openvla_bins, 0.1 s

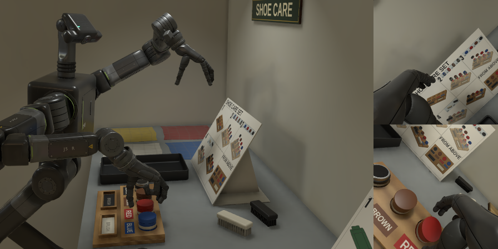R -119 221 1266, 0 97 26, 92 -10 39, 70, tips 15 4 124, 24 89 125, 7 89 125, -10 40 66, -22 39 60. L 25 -151 1553, 0 97 26, -100 -1 2, 96, tips 15 12 123, 21 -106 124, 4 -106 125, -13 -107 122, -28 -104 102. Base. Camera 602, 0 -97 -25

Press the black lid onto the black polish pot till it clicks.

128 120 122 128 129 128 188 128 128 128 128 128 128 128 128 128 128 128 128 128 128 128 128 128 128 128 128 128 255 128 128 128 128 128 128 128 128 128 128 128 128 128 128 128 128 128 128
